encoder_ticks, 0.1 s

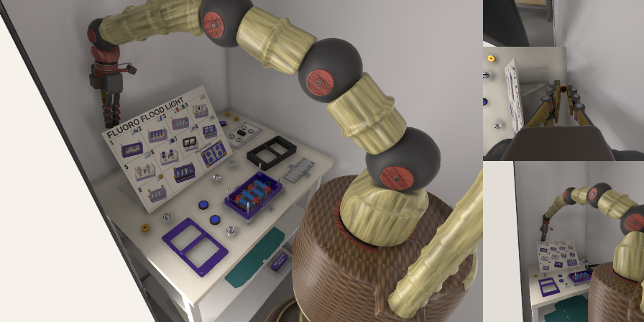R joints 8 50 13 45 9 61 -83, 883 -75 247, 20 11 -97, 93 -32 15, 14. Torso joints 336. Base. Camera 166 514 775, 29 -70 -66, -93 -38 0
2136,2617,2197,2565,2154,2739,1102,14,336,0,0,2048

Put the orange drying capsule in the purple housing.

2133,2556,2192,2597,2151,2775,1112,9,336,0,0,2048
